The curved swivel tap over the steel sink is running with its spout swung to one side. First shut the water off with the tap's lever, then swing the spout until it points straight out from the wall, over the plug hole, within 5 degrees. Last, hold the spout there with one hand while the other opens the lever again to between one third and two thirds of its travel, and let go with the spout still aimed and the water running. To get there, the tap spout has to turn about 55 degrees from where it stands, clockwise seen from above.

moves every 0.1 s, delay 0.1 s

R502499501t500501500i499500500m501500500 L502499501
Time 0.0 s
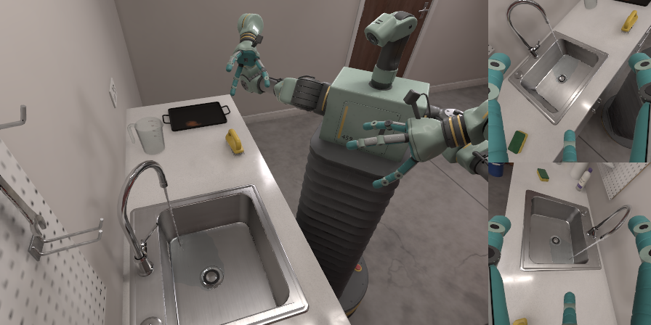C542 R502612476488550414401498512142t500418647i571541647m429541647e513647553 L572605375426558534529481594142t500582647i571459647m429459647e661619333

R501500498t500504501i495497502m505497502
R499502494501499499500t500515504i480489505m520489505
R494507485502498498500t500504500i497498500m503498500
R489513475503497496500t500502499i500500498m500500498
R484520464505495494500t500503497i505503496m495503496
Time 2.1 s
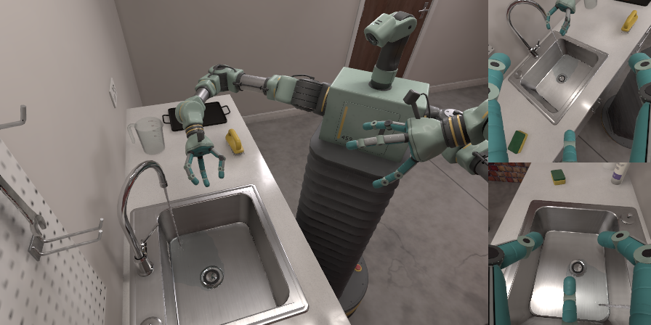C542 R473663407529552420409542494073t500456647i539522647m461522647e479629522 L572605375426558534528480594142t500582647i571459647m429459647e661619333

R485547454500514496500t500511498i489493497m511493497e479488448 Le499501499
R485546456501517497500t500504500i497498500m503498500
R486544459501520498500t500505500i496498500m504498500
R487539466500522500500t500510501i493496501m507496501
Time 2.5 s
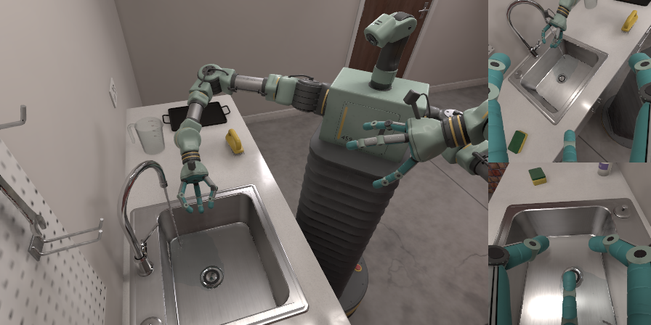C542 R467679392521551416412547507052t500465646i529517645m471517645e472624505 L572605375426558534528480594142t500582647i571459647m429459647e661619333

R488533475498523502500t500506499i492495498m508495498
R489526485497523503500t500515495i481489493m519489493
R489520494497524504500t500505500i497498501m503498501e496501475
R489515501498524505500t500508502i494497503m506497503e497502481
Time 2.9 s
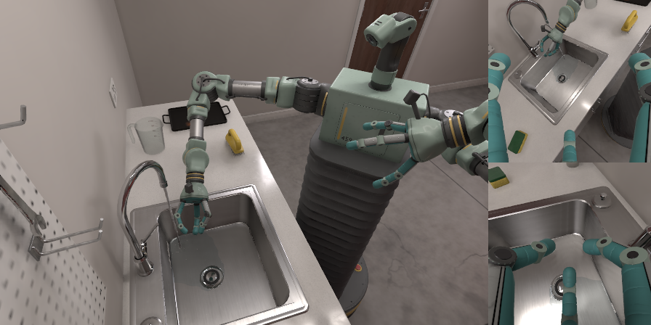C542 R462692382499550414416547528033t500474645i521512644m479512644e469625493 L572605375426558534528480594142t500582647i571459647m429459647e661619333

R488512507500524506500t500502502i501501503m497502503e499507486
R487509511501524507500t500507497i489494495m511494495e499510490
R486505514502524507500t500503500i497498500m503498500e500512492
R485503515504523506500t500502501i498499501e500513494
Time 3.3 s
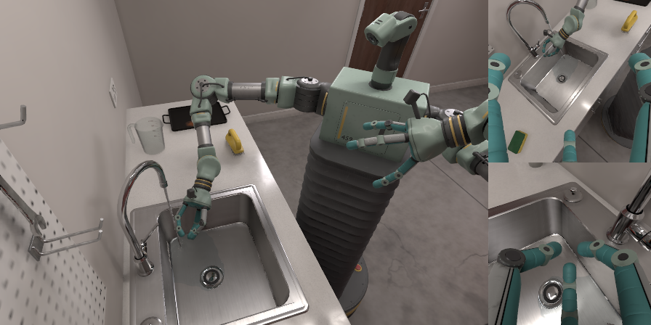C542 R456697384469548418426542552016t500483645i513507644m486508644e468628489 L572605375426558534528480594142t500582647i571459647m429459647e661619333

R484499516505523505500m499500503e500511493
R481497514506523505500t500503501i498499501m502499501
R479494511506523504500t500504500i497498500m504498500
R477492505505522503500t500505500i496498500m505498500
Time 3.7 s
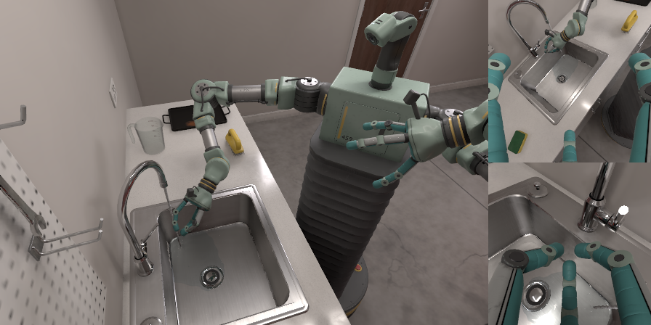C542 R449698389446550432440534572014t500485647i513507646m487507647e468630486 L572605375426558534528480594142t500582647i571459647m429459647e661619333

R476491498504520502500t500505500i496498500m505498500
R477492493502518501500t500505500i496498500m504497500
R480493491501515500500t500505500i496498500m505497500
R484494492500511500500t500505500i496497500m505497500
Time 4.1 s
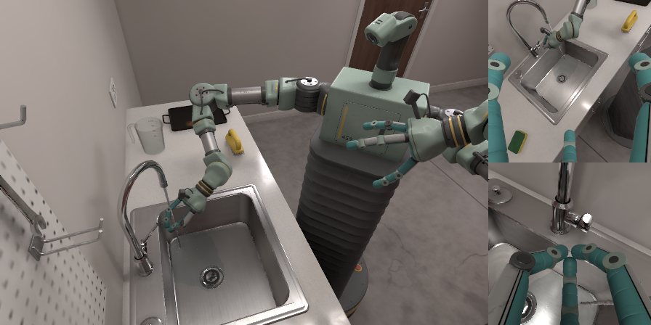C542 R441696389433551446456530584004t500490647i509505647m492505647e467630480 L572605375426558534528480594142t500582647i571459647m429459647e661619333

R490495494500507500500t500505500i496497500
R494496497500504500500t500504498i495497497m506496496
Rt500505497i493496496m507495496
Rt500506497m507495496
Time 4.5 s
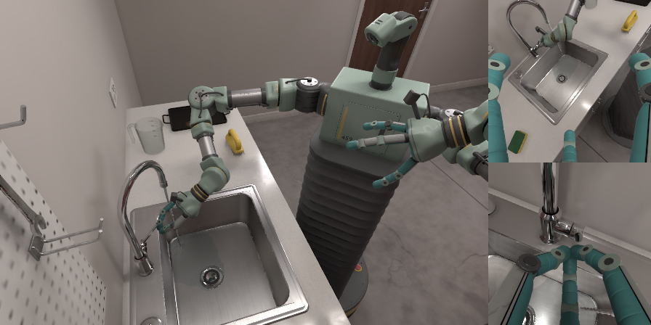C542 R437695387428552454465530589000t500493648i507504648m494504648e467629475 L572605375426558534528480594142t500582647i571459647m429459647e661619333

R501498500
hold
Rm507496496
hold
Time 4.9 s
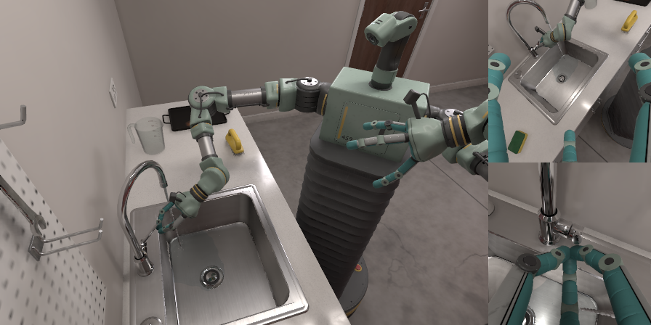C542 R436695387428552454465530589000t500493647i507504647m494504648e467629474 L572605375426558534528481594142t500582647i571459647m429459647e661619333

Rt500505497
R502497501
R503497501
hold
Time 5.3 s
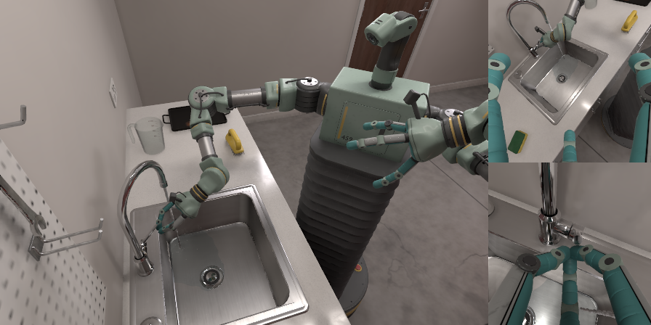C542 R436695387428552454465530589000t500493647i507504647m494504648e467629474 L572605375426558534528480594142t500582647i571459647m429459647e661619333

R502497501
Rt500504498m506497497
hold
hold
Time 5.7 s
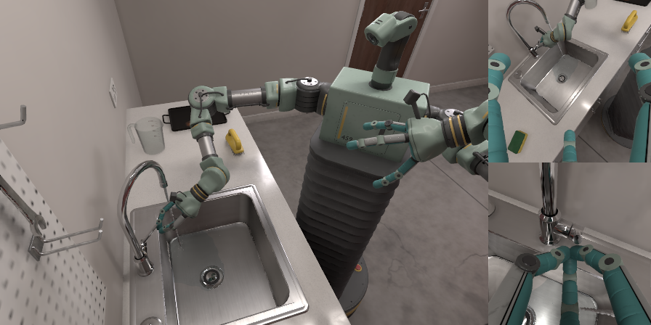C542 R436694387428552454465530589000t500493647i507504647m494504648e467629474 L572605375426558534528480594142t500582647i571459647m429459647e661619333

R501497500500501499500
R499496500499502498500
R497494499499505495500i494497497
R494492499498507492500
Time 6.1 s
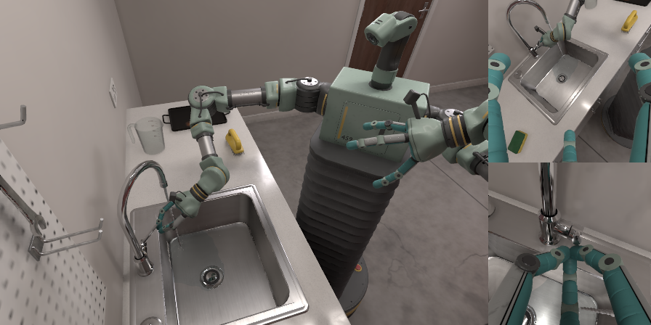C542 R436694387428552455466531589000t500493647i507504647m494504648e467629474 L572605375426558534528480594142t500582647i571459647m429459647e661619333

R492488497498511488500
R490486496498513486500
R488484494499516486500i495496497m506497496
R485482493500516487500t500514492i484488488m520489486
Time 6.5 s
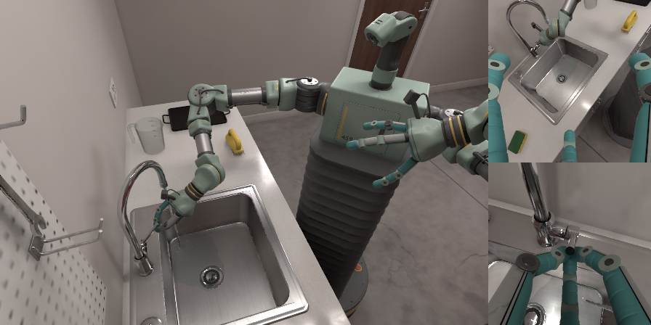C542 R434692386430560461480536591000t500493647i505505647m493504648e467626473 L572605375426558534528480594142t500582647i571459647m429459647e661619333

R482483492501514489500t500524483i472481474m532482472
R479484492500510492500t500529478i467478465m537479463
R477486493498506496500i467478466
R476488495497503499500
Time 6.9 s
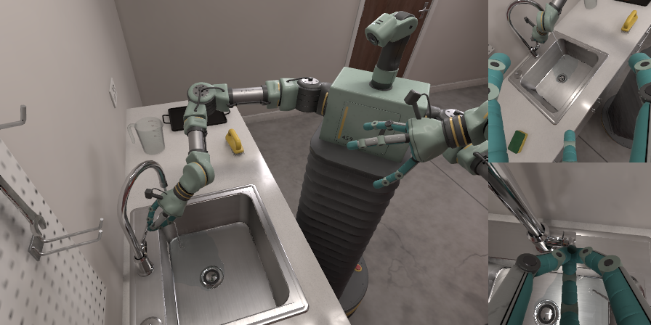C542 R429688384434570473500537593000t500495646i503505646m494503647e468623467 L572605375426558534528480594142t500582647i571459647m429459647e661619333

R478491496497501501500i468478467m537479464
R480493497497500502500t500528479
R484495498497500502500
R488497499
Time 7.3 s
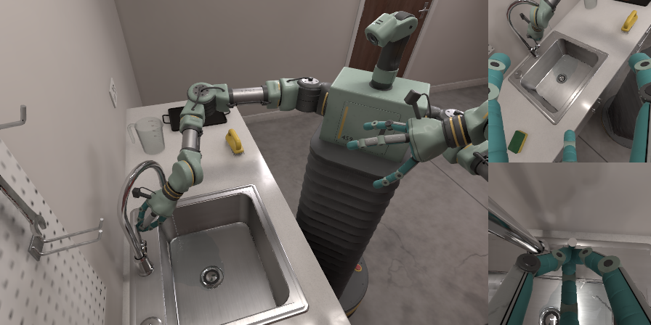C542 R422686382435570472503539592000t500495645i502505645m493503647e468622466 L572605375426558534528480594142t500582647i571459647m429459647e661619333

hold
R492498501499500501500i471477469
R493499502m539481463
Rt500527480
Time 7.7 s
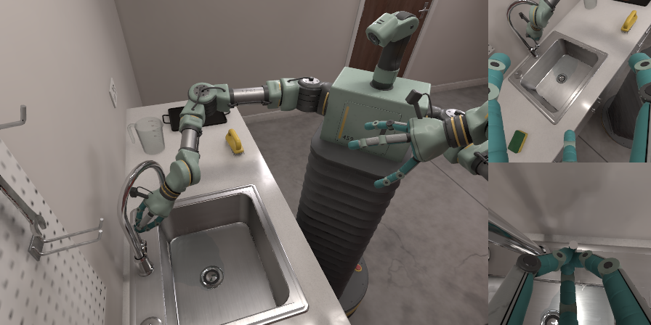C542 R421685381435570470502541591000t500496645i498507644m492501647e468623466 L573605375426558534529481594142t500582647i571459647m429459647e661619333

hold
hold
R498496504501501501500t500524483i474480474m536483468
R503493505501502501500t500513492i486488488m523490483
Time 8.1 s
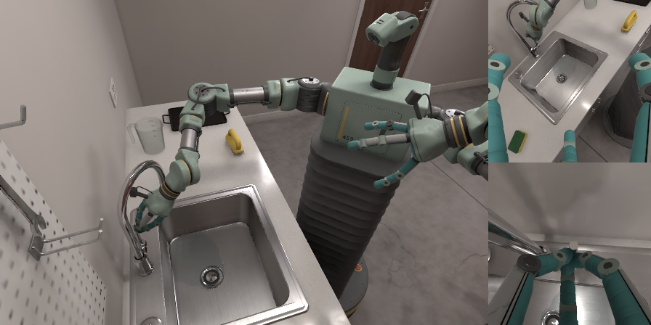C542 R421685381435570470502542591000t500497645i498508644m492501647e468623466 L573605375426558534528480594142t500582647i571459647m429459647e661619333

R514488508503504501500t500494500i506500500m502502496
R526484510504505500500t500494501i510498502m499504499e501488496
R541478510504506498500t500487501i516502502m492508499e502482494
R550472508502506497500t500494501i508501502m497504500
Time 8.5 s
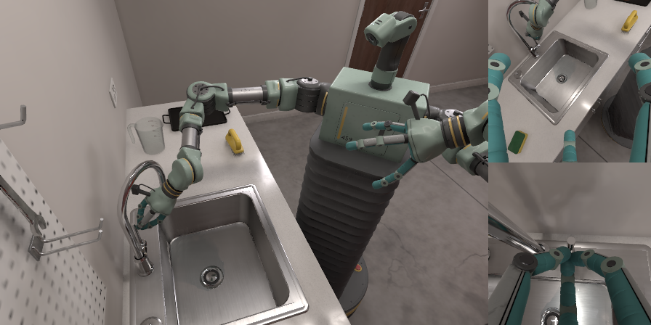C542 R424683383434570474505539592002t500492645i504508645m491503646e468621467 L572605375426558535528480594142t500582647i571459647m429459647e661619333

R553466509499506495500t500489500i512504501m491506500 L503499500
R550460511497506494500t500496500i505501500m496502500
R541455516493507492500t500489500i511505500m490506500
R533451520491508491500t500496500i504502500m496502500
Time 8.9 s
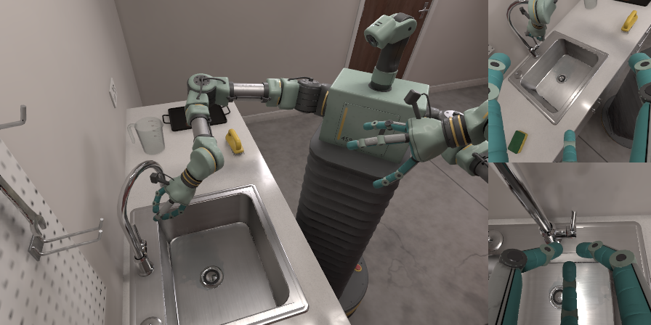C542 R440673386436573478513539591022t500481646i516509646m484509646e468614467 L572605375426558534528480594142t500582647i571459647m429459647e661619333

R524448523488509490500t500490500i510506500m491506500 L501499502
R518447524487510490500t500496500i504502500m496502500
R511448525486510490500t500489500i510506500m490506500
R506449524486510490500t500496500i503502500m496502500
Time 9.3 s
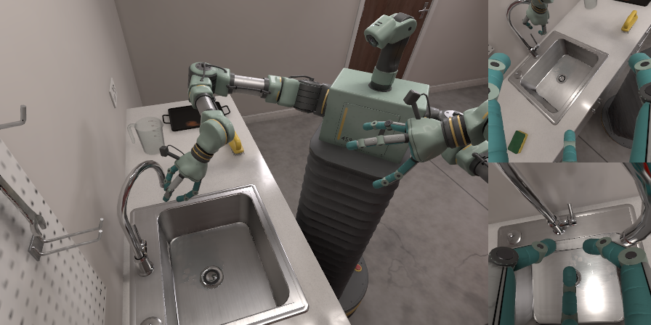C542 R449657393441577475526548584040t500472646i524514646m476514646e469607477 L572605375426558534528480594142t500582647i571459647m429459647e661619333

R500451523485510490500t500490500i509505500m490506500
R494454522485511490500t500492500i507504500
R485458521485511489500
R478464519486511489500
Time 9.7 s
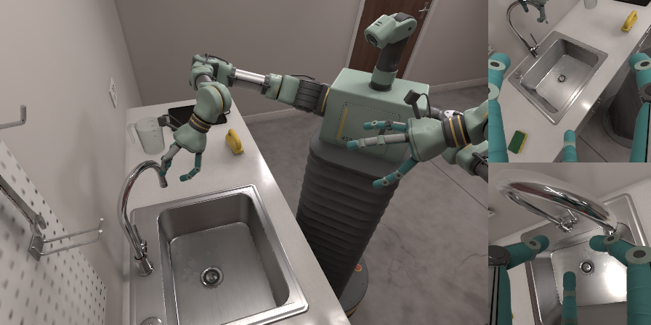C542 R450640400447578468542557570060t500462647i532519646m467519646e470605488 L572605375426558534528480594142t500582647i571459647m429459647e661619333

R472472514486511488500
R469481509488510487500e501501510
R470496502490507486500
R475508495492505487500t500503500i498499500m502499500
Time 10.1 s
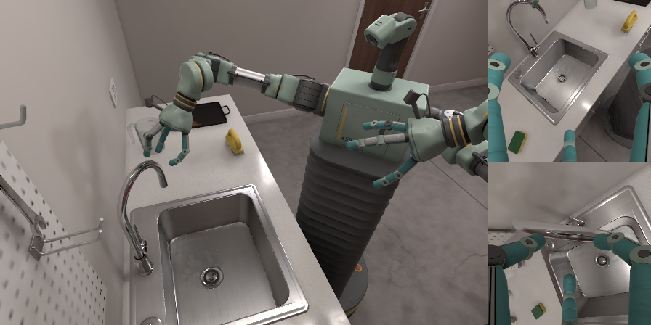C542 R441631405454580461558560555066t500459647i535520646m465520646e471607495 L572605375426558534528480594142t500582647i571459647m429459647e661619333

R482517492495502489500t500506499i492496499m507496499
R488518491497500491500t500503500i497499500m502499500
R493513492498499493500i499499500m501500500
R496509495t500509498i489494497m511494497
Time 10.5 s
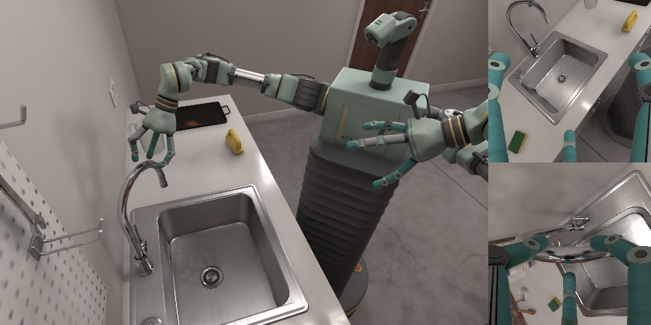C542 R434635403464583457568555548057t500463646i531518646m469518646e470608494 L572605375426558534528480594142t500582647i571459647m429459647e661619333

Rt500502500i499499500m502499500
R501501499500500499500t500506499i492495499m508495499
Rt500497501i505502502m496502502
Ri504502501
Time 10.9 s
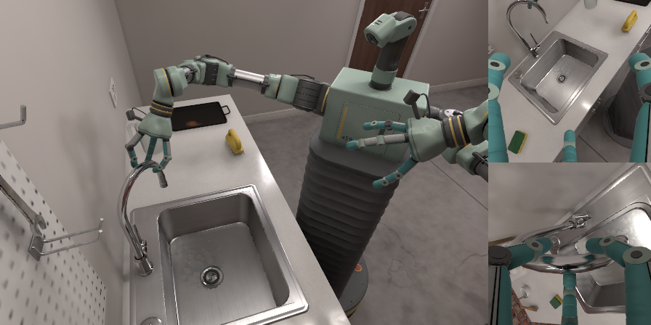C542 R433638401467584456570553548045t500468646i525515645m474515645e470609493 L572605375426558534528480594142t500582647i571459647m429459647e661619333

R502498501
R502498501
Rt500508500i492496500m508496500
Rt500511500i490494500m510494500
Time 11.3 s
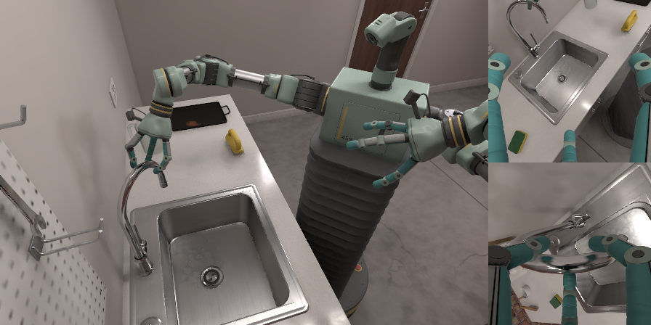C542 R433638401468584456570552548053t500465646i530517646m470517647e470609493 L572605375426558534528480594142t500582647i571459647m429459647e661619333

Rt500511500i490494500m511494500
Rt500503500i499499499m502499499
Rt500508497i489494495m511494495
Rt500518492i477487487m523487487
